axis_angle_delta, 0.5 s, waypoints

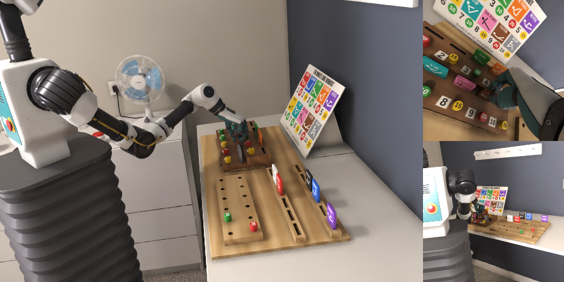R 609 -220 994, -1 0 -100, 73 -68 0, 3, tips 15 38 125, 24 56 126, 6 57 125, -10 43 56, -22 42 51. Base. Camera -342 -1178 1574, 60 70 -39, 72 -68 -12

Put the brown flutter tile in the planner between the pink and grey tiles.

position: 0.0 0.0 -1.0; rotation: -0.50 -0.87 -0.04 0.9; gripper: 0.0; thumb: 0.1 0.7 -0.3; index: -0.1 -0.4 -0.2; middle: 0.0 -0.2 -0.1; ring: 0.0 -0.1 0.0; little: 0.0 0.0 0.0
base: 0.0 0.1 0.0
